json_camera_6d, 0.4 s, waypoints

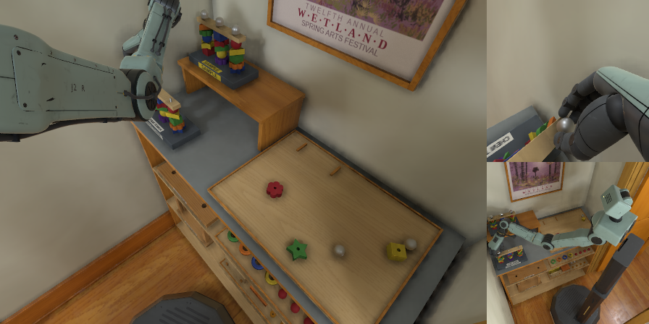R -337 -301 908, -2 63 77, -91 -32 24, 24, tips 20 35 148, 31 78 149, 8 78 149, -14 52 68. Base. Camera 678, 0 -64 -76
{"arm": {"position": [-0.337, -0.301, 0.908], "rotation": [-0.403, 0.702, -0.586, -0.915, -0.324, 0.242], "gripper": 0.024, "thumb": [0.020, 0.035, 0.148], "index": [0.031, 0.078, 0.149], "middle": [0.008, 0.078, 0.149], "ring": [-0.014, 0.052, 0.068]}, "base": [0.000, 0.000, 0.000]}

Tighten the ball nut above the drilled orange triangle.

{"arm": {"position": [-0.337, -0.302, 0.909], "rotation": [-0.069, 0.763, -0.643, -0.997, -0.067, 0.028], "gripper": 0.024, "thumb": [0.020, 0.034, 0.148], "index": [0.031, 0.078, 0.149], "middle": [0.008, 0.079, 0.150], "ring": [-0.014, 0.051, 0.071]}, "base": [0.000, 0.000, 0.000]}
